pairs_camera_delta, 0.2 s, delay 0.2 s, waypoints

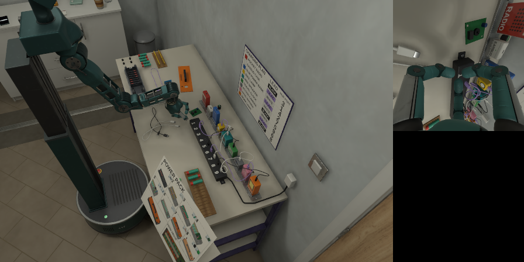R -64 -88 1677, 53 47 70, 85 -23 -48, 16, tips 0 -17 136, 14 8 136, -14 8 136. Base. Camera 1298, 1 -64 -77

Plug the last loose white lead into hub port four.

position x=-55 y=+5 z=+12 rotation rx=+8.8 ry=+10.7 rz=+29.3 grip=+1 thumb thumb_x=+0 thumb_y=+0 thumb_z=+0 index index_x=+0 index_y=+0 index_z=+0 middle middle_x=+0 middle_y=+0 middle_z=+0 | base forward=+0 left=+0 turn_left=+0.0
